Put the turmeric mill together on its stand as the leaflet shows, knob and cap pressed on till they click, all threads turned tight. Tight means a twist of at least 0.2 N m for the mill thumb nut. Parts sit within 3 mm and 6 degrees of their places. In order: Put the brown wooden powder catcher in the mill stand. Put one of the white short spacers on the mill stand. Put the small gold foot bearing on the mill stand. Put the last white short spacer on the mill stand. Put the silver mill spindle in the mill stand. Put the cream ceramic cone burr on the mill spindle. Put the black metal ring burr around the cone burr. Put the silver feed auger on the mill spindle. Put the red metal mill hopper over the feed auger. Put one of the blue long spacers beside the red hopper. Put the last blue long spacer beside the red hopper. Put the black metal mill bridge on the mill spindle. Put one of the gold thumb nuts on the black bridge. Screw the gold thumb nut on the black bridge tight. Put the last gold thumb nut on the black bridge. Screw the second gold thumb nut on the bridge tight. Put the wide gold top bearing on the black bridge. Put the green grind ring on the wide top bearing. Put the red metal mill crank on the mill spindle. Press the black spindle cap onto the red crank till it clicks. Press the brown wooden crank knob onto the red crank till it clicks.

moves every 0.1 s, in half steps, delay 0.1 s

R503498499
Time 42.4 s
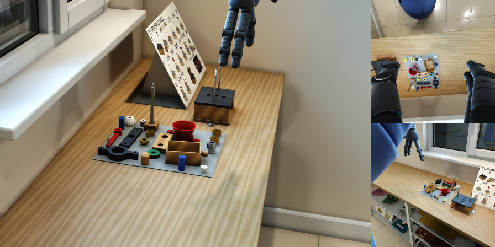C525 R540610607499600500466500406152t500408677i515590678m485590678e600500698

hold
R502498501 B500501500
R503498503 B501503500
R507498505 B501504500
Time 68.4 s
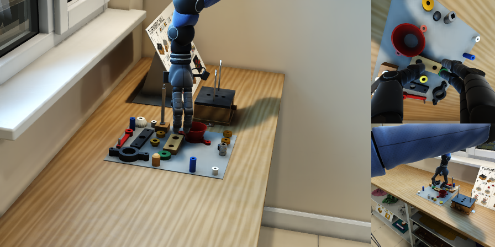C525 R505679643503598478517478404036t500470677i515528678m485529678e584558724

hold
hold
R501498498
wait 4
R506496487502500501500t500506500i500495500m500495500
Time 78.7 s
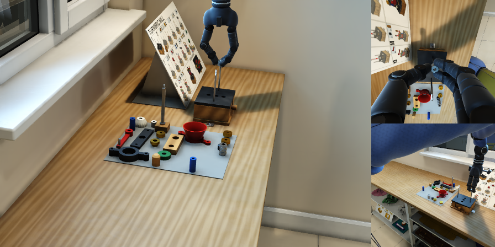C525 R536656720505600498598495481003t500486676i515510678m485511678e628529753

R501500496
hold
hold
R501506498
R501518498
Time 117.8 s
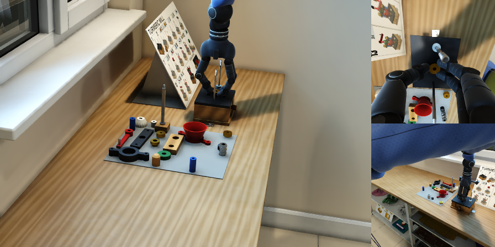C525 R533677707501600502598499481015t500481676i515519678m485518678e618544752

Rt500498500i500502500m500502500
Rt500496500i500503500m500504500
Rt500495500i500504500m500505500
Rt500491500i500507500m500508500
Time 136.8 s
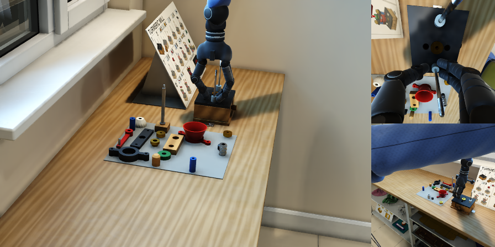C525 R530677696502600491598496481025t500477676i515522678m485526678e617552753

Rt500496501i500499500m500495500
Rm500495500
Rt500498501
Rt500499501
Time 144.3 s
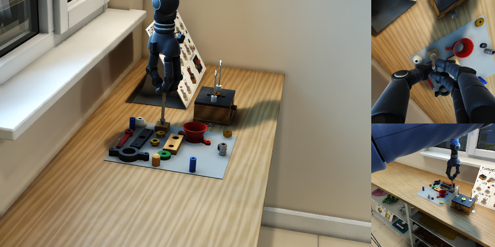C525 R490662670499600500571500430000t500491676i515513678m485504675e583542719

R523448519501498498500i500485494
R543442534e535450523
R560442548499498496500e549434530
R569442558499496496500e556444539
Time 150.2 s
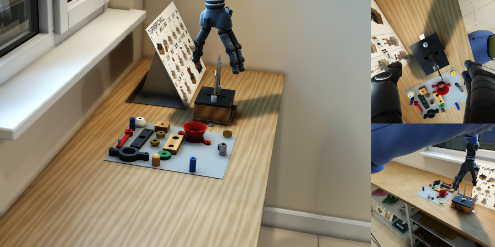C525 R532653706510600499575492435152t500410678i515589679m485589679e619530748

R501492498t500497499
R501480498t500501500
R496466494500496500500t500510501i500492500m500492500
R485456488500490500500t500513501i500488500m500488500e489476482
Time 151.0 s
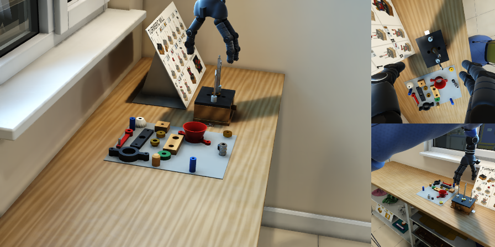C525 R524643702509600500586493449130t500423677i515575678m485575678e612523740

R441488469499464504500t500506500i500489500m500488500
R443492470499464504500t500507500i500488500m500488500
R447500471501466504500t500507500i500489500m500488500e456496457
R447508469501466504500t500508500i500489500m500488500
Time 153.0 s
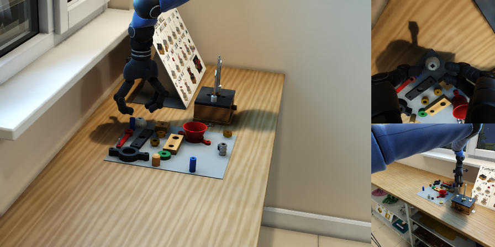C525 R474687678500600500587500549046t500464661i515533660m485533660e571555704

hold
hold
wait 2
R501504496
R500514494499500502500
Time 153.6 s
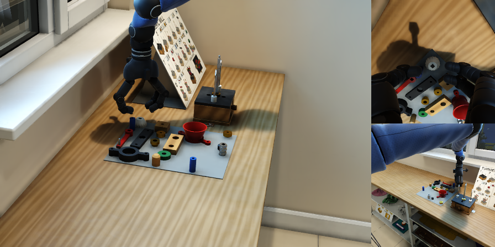C525 R474688678500600500587500549047t500465659i515534660m485534660e571556705

R500524494
R500528494
R502528494
R501524496
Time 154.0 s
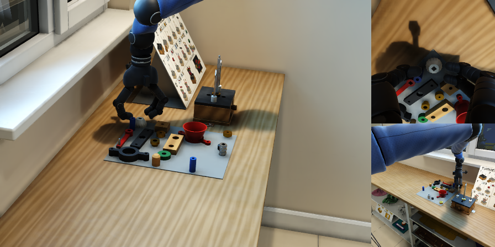C525 R473694677499600500587501549047t500465659i515534660m485534660e570560704

R501518498
R503514499
R503508499
hold
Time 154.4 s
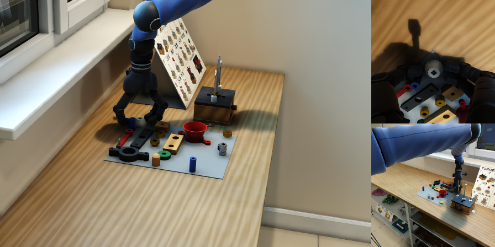C525 R474698677499600500587501549047t500465659i515534660m485534660e570563704

hold
Rt500503500i500496500m500496500
Rt500511500i500488500m500488500
Ri500488500
Rt500505499i500495499m500494500
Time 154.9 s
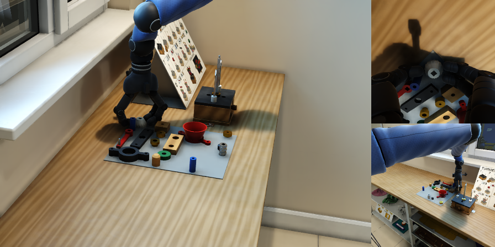C525 R473698677499600500587501549033t500471659i515527661m485526660e570563704

Rt500498499i500499499m500499500
Rt500501498i500497498m500498499
Rt500503498i500495498m500496498
Rt500506498i500494498m500496498
Rm500496498
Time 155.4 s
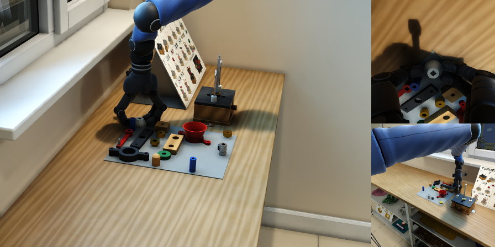C525 R473698677499600500587501549033t500471659i515526660m485525660e570563704

R501496498t500507498i500494498m500495498
R501494498
Ri500493498
Rt500506497
hold
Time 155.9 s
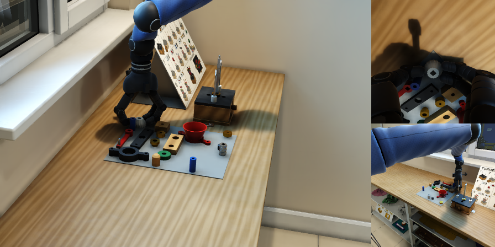C525 R473698677499600500587501549032t500471659i515526661m485525660e570562704

hold
R501486498
R503474499
R504460499
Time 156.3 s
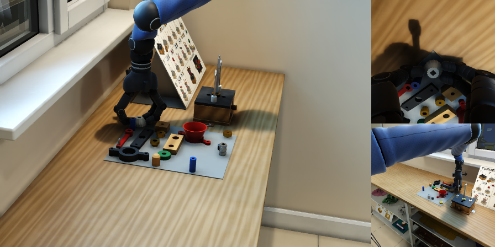C525 R473695677499600500587501549032t500471659i515526661m485525660e570561704

R512448502
R530432512
R550424521500498500500
R559420527
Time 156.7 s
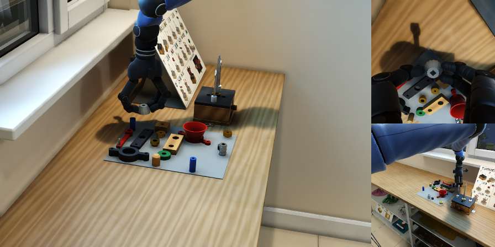C525 R479683680498600500587501549032t500471659i515526661m485525660e577551712

R562420528501498498500
R562422528
R562422528499498497500e551446543
R566424529499498497500
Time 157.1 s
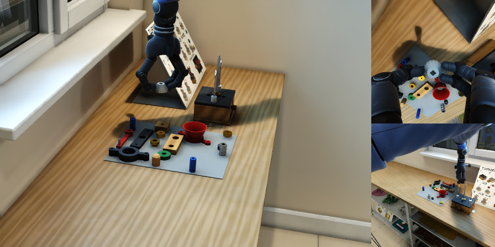C525 R492666686498600500586502550032t500471659i515526661m485525660e589538724

R567426532501498498500
R571430533501498498500
R573434534
R579440536499498496500
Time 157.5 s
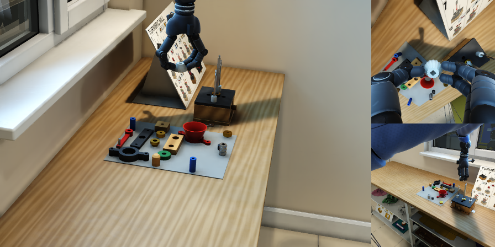C525 R507652694498600500586502551032t500471659i515526661m485525660e604528735

R581446536499496496500
R582450537e574472544
R582456537501498498500e576474543
R577468535501498498500e568488541
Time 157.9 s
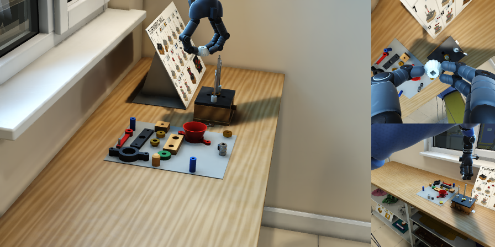C525 R525642702498600500585502553032t500471659i515526661m485525660e621521745

R566482529e556498534
R540502518e529506521
R517516506e506512508
hold
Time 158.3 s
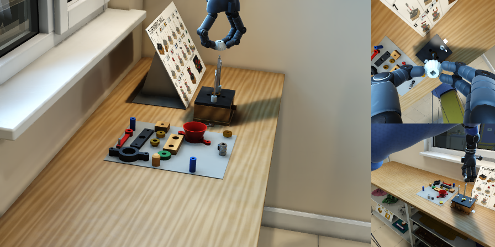C525 R534642707499600500584501554032t500471659i515526661m485525660e629521750

R501502496
hold
hold
hold
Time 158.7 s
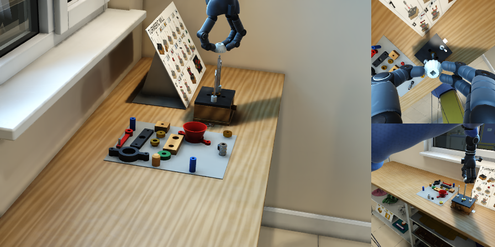C525 R534642707499600500584501554032t500471659i515526661m485525660e629521750

hold
hold
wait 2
R503506499500498500500
R503514499501498498500
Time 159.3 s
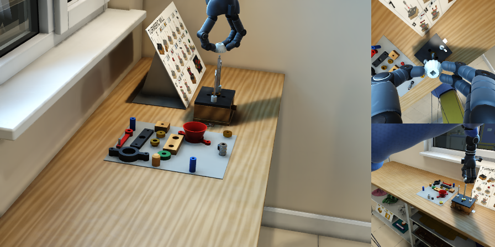C525 R534643707499600500584501554032t500471659i515526661m485525660e628522750

R503516499
R501514496
R501514496
R501512498
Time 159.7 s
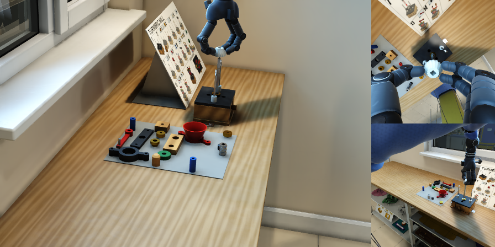C525 R534647707500600501584500554032t500471659i515526661m485525660e627524750

R501512498
R501510496
R501506496
hold
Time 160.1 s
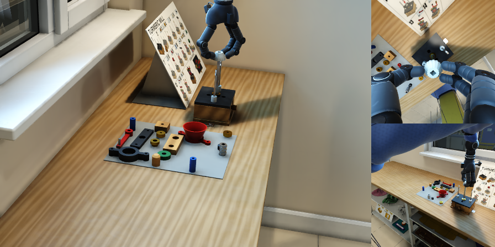C525 R534650707500600501584500554032t500471659i515526661m485525660e626525751

hold
hold
R501504498
R501514498
R503528499
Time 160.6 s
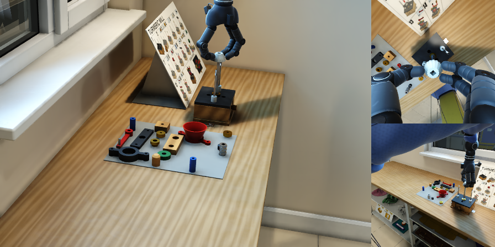C525 R534651707500600501584500554032t500471659i515526661m485525660e626526751

R503538499
R503550497e481528500
R501558496e483544507
R499554496e492564518
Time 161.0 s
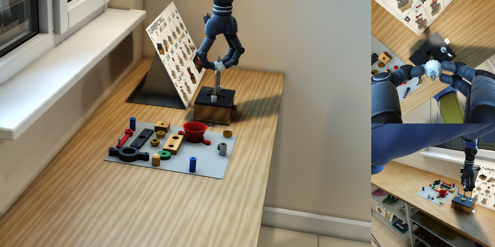C525 R534661707500600501584499554032t500471659i515526661m485525660e623532751

R503552499e494562517
R503536499
R501522498
R501508496
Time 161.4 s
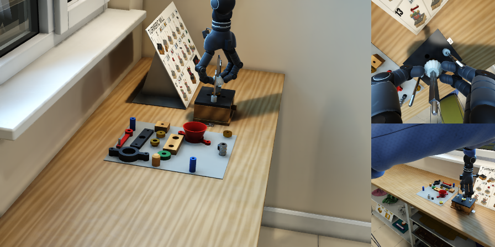C525 R534671707500600500584499554032t500471659i515526661m485525660e621541753

hold
hold
hold
Rt500503499i500497499m500497499
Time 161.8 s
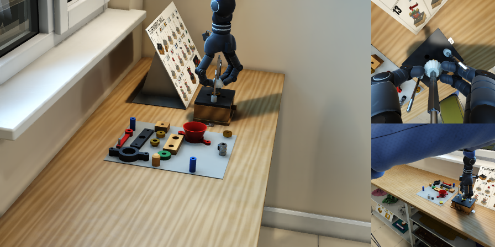C525 R534672707500600500584500554032t500471659i515526661m485525660e621541753

Rt500501500i500499500m500499500
Rt500498500i500502500m500502500
Rt500497500i500503500m500503500
Rt500494500i500507500m500507500
Rt500496500
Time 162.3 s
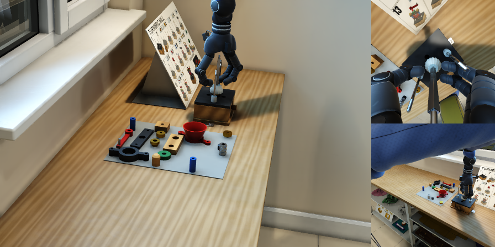C525 R534672707500600501584500554036t500469659i515528661m485527660e621541753

Ri500504499
hold
Rt500500499
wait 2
R501490498
R501482498
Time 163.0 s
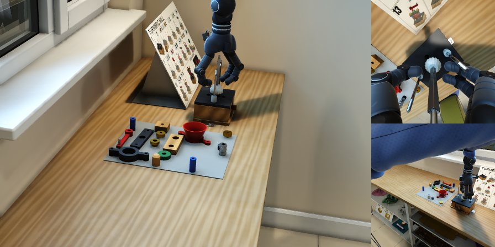C525 R534672707500600501584500554044t500466658i515533660m485532660e621541753

R501478498
R501480496
hold
R501494498
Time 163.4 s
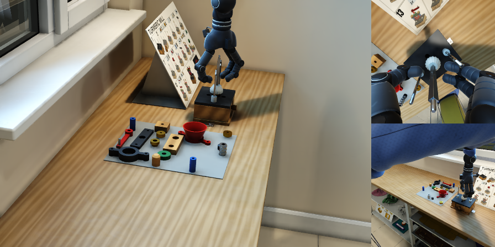C525 R534669707500600501584500554044t500466658i515533660m485532660e622539754

hold
hold
Rt500500501m500501500
Rt500494507i500507506m500507506
Rt500477517i500524516m500525516
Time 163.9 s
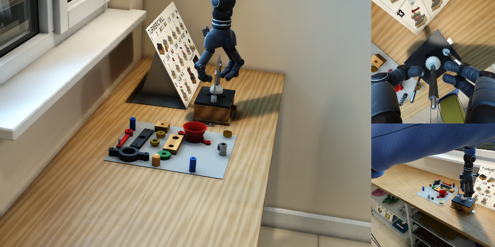C525 R534669707500600501584500554047t500465660i515534661m485534662e622539754

Rt500457519i500545518m500545518
Rt500455512i500549511m500549511
Rt500470503
Rt500482498
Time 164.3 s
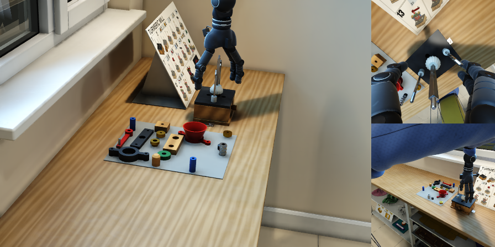C525 R534669707500600501584500554147t500417679i515586679m485586679e622539754

Rt500491498i500504499m500504499
hold
R501494498
R501484498
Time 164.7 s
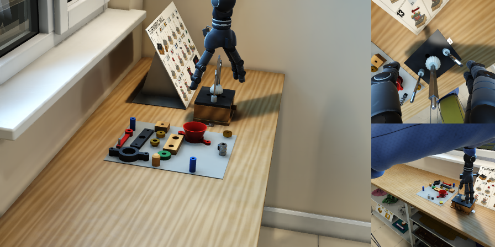C525 R534669707500600501584500554152t500408677i515590678m485590678e622539754

R501470496
R503446497
R501422496e511462493
R495406490e508452488
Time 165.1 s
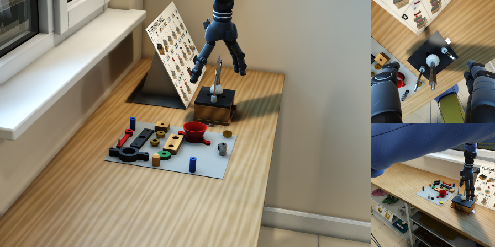C525 R534658707500600501584500554152t500408677i515590678m485590678e625534753

R488402479t500504500i500495500m500496500e500452481
R473414461501492498500t500512500i500487500m500488500
R458428443501484498500i500488500m500488500
R445452428500480500500t500510500i500489500m500489500
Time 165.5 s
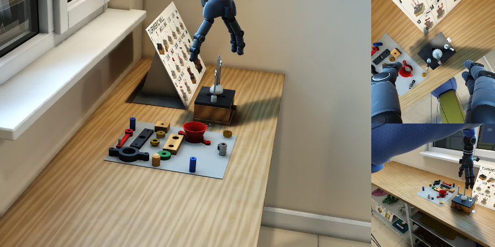C525 R529640700500600501581500559139t500418677i515579678m485580678e622523747

R441472420500480500500t500508500i500489500m500489500
R440486416500478500500t500507500i500488500m500489500e426490438
R438490415500478500500t500506499i500488500m500489500e427490435
R438498415499480502500t500506499i500488500m500489500e429498435
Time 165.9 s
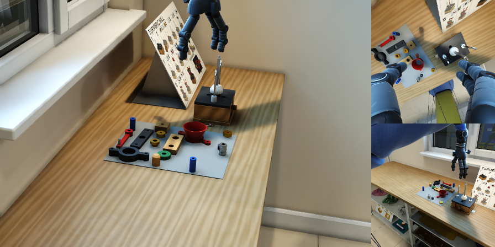C525 R515636683500600501570499571117t500427677i515566678m485567678e607520733

R440506416499480502500t500507500i500488500m500489500
R441518418499480502500t500508500i500488500m500489500
R441526420499480502500t500509500i500488500m500489500
R443534421501482503500t500509500i500488500m500488500
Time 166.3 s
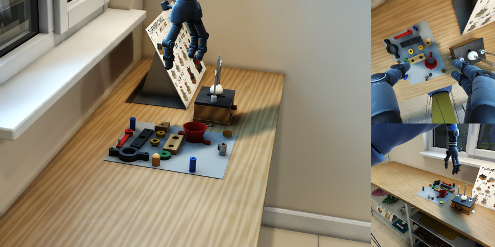C525 R502640665500600500559500581095t500436677i515552678m485554678e592522719

R446542422501482503500t500509500i500495500m500489500
R448550425499482502500t500510500i500495500m500495500
R450554430499482502500t500510500m500496500
R451558434499484502500t500510500e445542432
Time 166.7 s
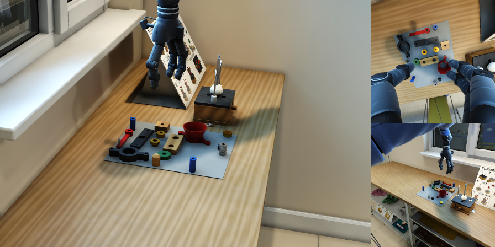C525 R490651649500600501547499588075t500447677i515545678m485545678e578529704

R453562435499484502500t500501500i500498500m500497500
R453564435499484502500t500503499i500495499m500495499
R455566436501484503500t500501500i500499500m500499500
R455566436501484503500t500506500i500497500m500497500
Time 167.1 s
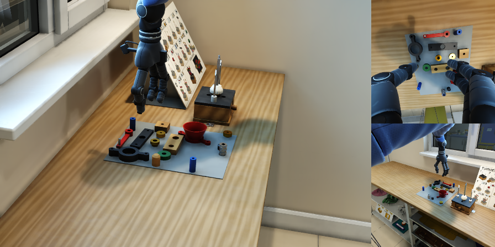C525 R480665636501600501536499593067t500452676i515541678m485541678e567538688

R454564438499486504500t500503500i500502500m500502500
R460564444499488504500t500502500
R470560458501490503500i500502500
R483546475501492503500
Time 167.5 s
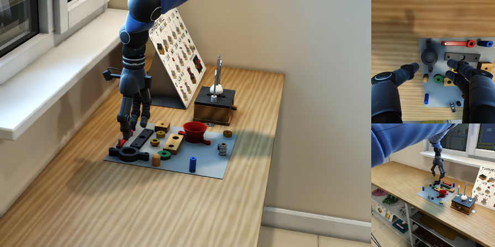C525 R471679624500600500527500596065t500455677i515543678m485543678e560550673

R495530490
R500514500
hold
hold
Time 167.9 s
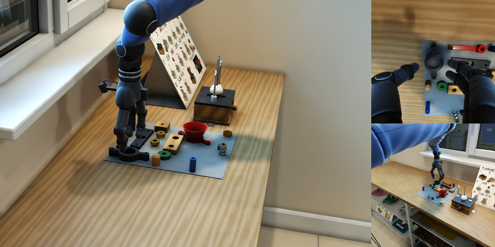C525 R470684623499600500525500597065t500455677i515543678m485543678e559553672

hold
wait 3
R503508499500502500500
R503520499
R501532498498502499500
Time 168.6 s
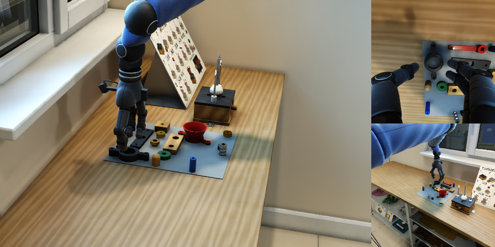C525 R470685623499600500526500597065t500455677i515543678m485543678e559554672

R501536498
R501534498
R503524499
R503512499
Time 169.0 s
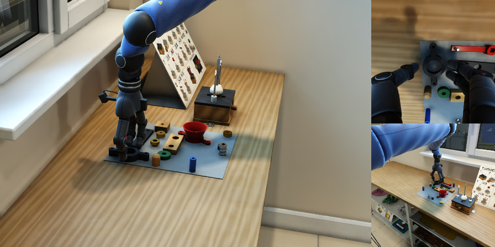C525 R470693623500600499527501596065t500455677i515543678m485543678e558560672

hold
hold
Rt500504500i500496500m500496500
Rt500512500i500488500m500488500
Rt500512500
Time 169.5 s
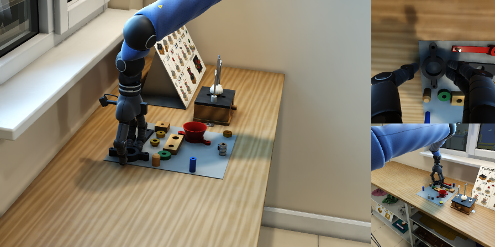C525 R470694623500600499527501596062t500457677i515541678m485542678e558560672

Rt500503500i500498500m500498500
Rt500506498i500497499m500496499
Rt500512497i500492498m500492498
Rt500514496i500490497m500489497
Rt500515496i500488497m500487497
hold
